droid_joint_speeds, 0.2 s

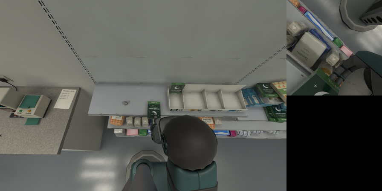R joints -97 44 133 -28 -171, 21 467 122, -2 93 -37, -8 -37 -92, 36, tips 15 21 124, 21 72 125, 4 73 125. Torso joints 938. Base. Head 90 62. Camera -60 238 890, 0 47 -88, 100 0 0

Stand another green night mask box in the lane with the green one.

[0.02, 0.03, -0.17, 0.14, 0.00, 0.62, 0.000, 0.000, 0.000, 0.000, 0.000, 0.000, 0.000, 0.000, 0.000, 0.000, 0.000, 0.000, 0.00, 0.00, 0.00]
